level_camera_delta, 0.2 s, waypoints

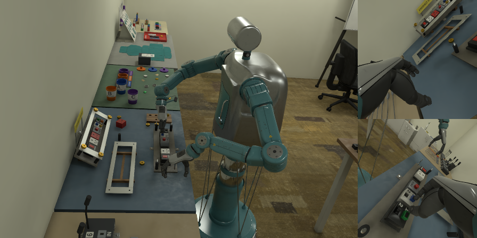R -8 953 1563, 0 100 0, 4 0 -100, 10, tips 15 28 124, 16 64 125, 6 43 74. L 68 900 1108, 0 100 0, 100 0 6, 73, tips 15 -3 124, 21 -91 126, 4 -91 125. Base. Camera 1023, 4 49 87, 100 -9 0

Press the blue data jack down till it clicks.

R503513506502500499501t500500500i499503501m500500500 L499500500500499500500t500500500i500500500m500500500 B500499500
